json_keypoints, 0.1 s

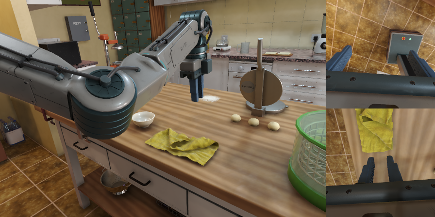R 513 -674 204, 5 -3 -100, 97 -22 5, 24. L 450 377 336, 0 0 -100, 0 -100 0, 110. Camera -95 -826 427, 84 38 -38, 38 -92 -6
{"right": {"points": [508.0, -670.0, 324.3, 492.1, -669.4, 203.3, 534.8, -678.9, 205.6]}, "left": {"points": [450.2, 377.3, 456.1, 450.2, 312.5, 336.0, 450.2, 442.5, 336.1]}}

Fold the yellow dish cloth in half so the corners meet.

{"right": {"points": [514.0, -666.2, 312.6, 496.1, -662.5, 191.6, 541.3, -678.0, 193.9]}, "left": {"points": [450.9, 377.4, 455.8, 450.7, 312.6, 335.7, 450.8, 442.6, 335.9]}}
